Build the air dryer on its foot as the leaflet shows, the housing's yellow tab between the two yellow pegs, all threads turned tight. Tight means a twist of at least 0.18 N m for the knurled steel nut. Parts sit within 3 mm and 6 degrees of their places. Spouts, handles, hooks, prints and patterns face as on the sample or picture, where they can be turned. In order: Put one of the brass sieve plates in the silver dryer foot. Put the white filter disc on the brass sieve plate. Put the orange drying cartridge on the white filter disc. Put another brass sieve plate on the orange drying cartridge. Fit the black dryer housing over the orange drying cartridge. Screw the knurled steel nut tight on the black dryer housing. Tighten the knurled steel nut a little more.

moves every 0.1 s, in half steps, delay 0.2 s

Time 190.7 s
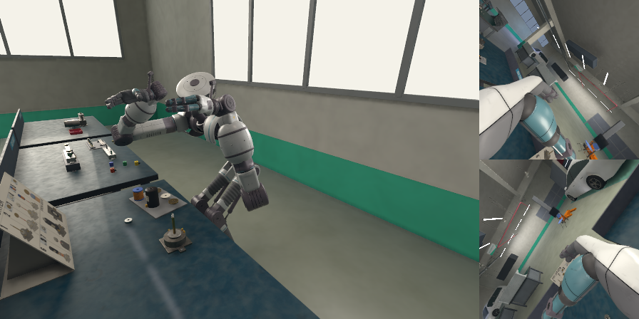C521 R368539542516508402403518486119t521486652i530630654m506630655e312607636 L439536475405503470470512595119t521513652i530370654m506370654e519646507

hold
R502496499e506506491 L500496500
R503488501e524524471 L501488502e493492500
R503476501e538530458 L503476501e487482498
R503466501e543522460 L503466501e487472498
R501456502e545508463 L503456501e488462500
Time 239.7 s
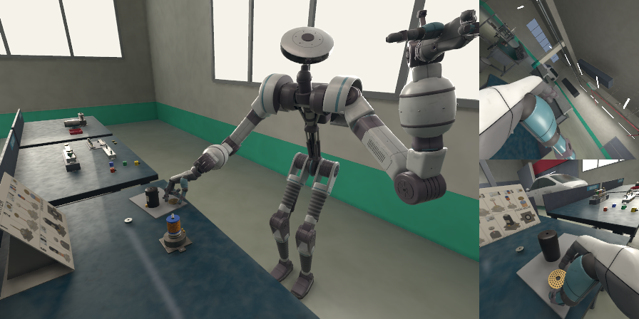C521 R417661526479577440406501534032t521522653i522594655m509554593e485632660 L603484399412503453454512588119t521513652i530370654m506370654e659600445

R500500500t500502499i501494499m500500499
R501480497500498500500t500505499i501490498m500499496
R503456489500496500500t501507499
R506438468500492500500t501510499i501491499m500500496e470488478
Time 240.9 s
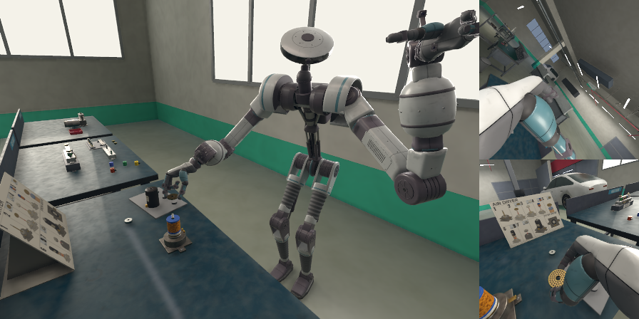C521 R425640500490578438402501518027t521524653i522588655m509554583e474632638 L603484399412503453454512588119t521513652i530370654m506370654e659600445

R525462407500482500500m500501498e484492416
R523466411500486500500e489492417
R523478418500490500500e495494423
R519486435500492500500
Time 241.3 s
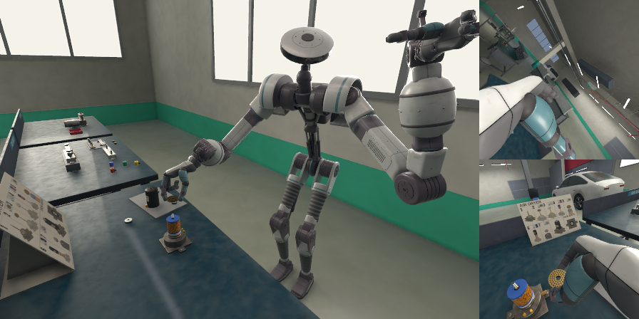C521 R431631479497578438400500505027t521524653i522588655m509554579e470631619 L603484399412503453454512588119t521513652i530370654m506370654e659600445

R512492455500494500500
R505498478
hold
R498500501498500501500
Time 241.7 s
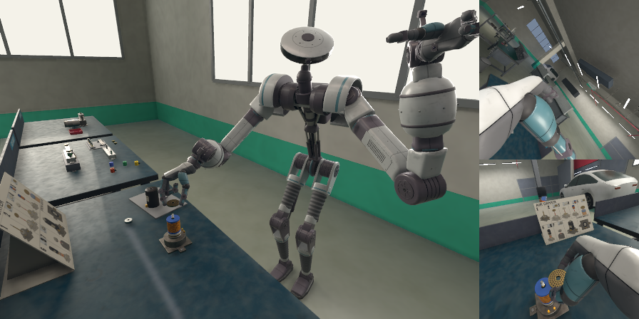C521 R435627465501579439400501499027t521524653i522588655m509555579e470630605 L603484399412503453454512588119t521513652i530370654m506370654e659600445

hold
hold
R502500485497500499500
R505500469495500499500
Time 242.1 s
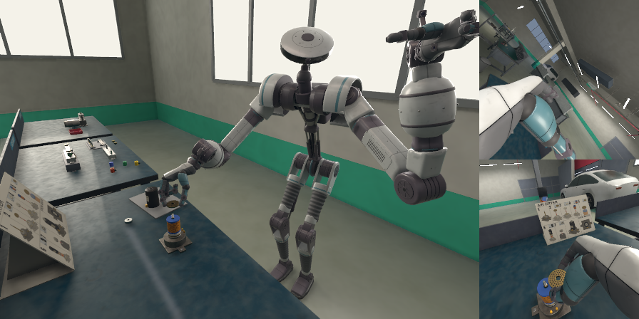C521 R435628464501579438400500499027t521524653i522588655m509555579e470630605 L603484400412503453454512588119t521513652i530370654m506370654e659600445

R508502460
R508504460
R506508471
R502514485e501500490
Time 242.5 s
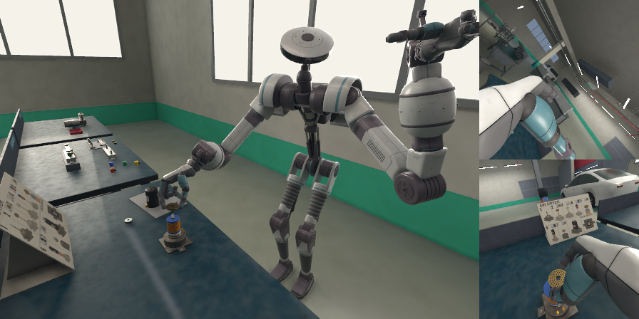C521 R436628459502577436400501499027t521524653i522588655m509555579e472631600 L603484399412503453454512588119t521513652i530370654m506370654e659600445

R500518496
R497522499
R500524500
R503526501
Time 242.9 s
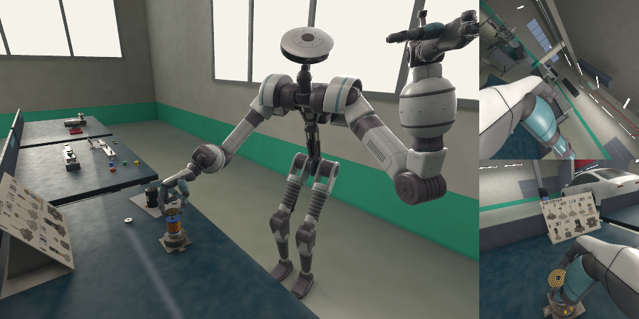C521 R436631454501577436400501499027t521524653i522588655m509555579e472631597 L603484399412503453454512588119t521513652i530370654m506370654e659600445

R503522501
R500516500
hold
hold
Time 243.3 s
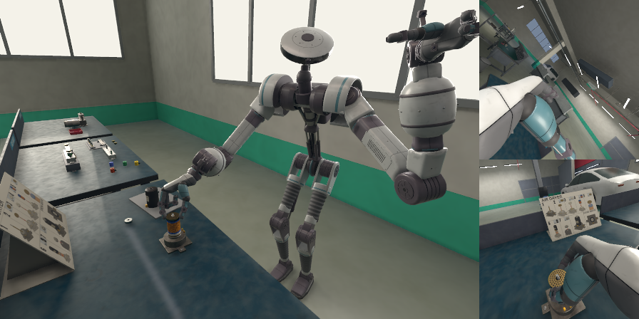C521 R437636454502577436400501499027t521524653i522588655m509555579e474633598 L603484399412503453454512588119t521513652i530370654m506370654e659600445

hold
R500502500t501507499i501494499m500501500
Rt500502500i500498500
R500500500t500499500i500501500m500499500
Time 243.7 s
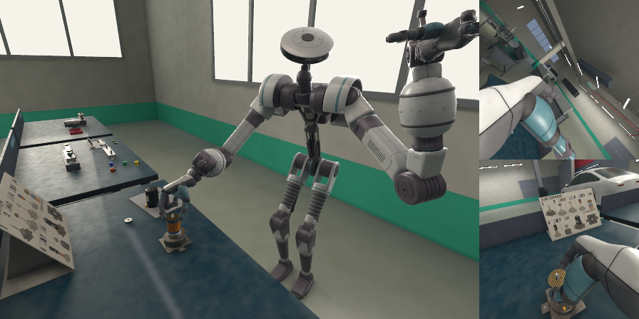C521 R437637454501577436400501499027t521524653i522588655m509555579e474633598 L603484399412503453454512588119t521513652i530370654m506370654e659600445

Rm500499500
Rt500499500i500501500
Rt500499500
Rt500497500i500503500
Rt500493500i499509500m500500504
Rt500492500i499511500m500500507
Rt500490500i500511500m500501509
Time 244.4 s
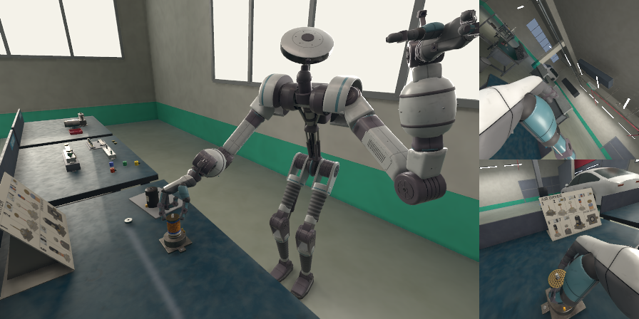C521 R437637454501577436400501499031t522521654i522590655m509554579e475633598 L603484399412503453454512588119t521513652i530370654m506370654e659600445

Rt500490500i500510500m500500508
Rt500489500i500511500m500500507
Rt500489500i500511500
Rt500489500i500511500
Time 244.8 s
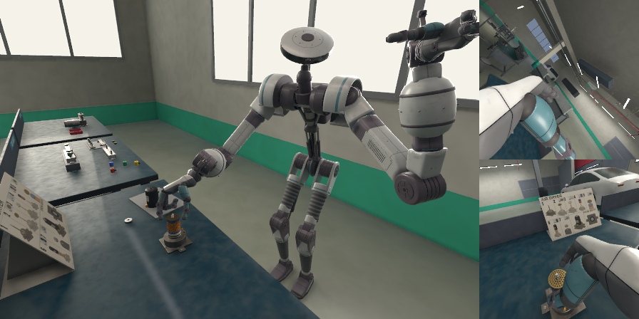C521 R437637454501577436400501499048t521511654i521603655m509555588e475633598 L603484399412503453454512588119t521513652i530370654m506370654e659600445

Rt500489500i500511500
Rt500489499i500510499m500500501
Ri500507499
Rt500497500
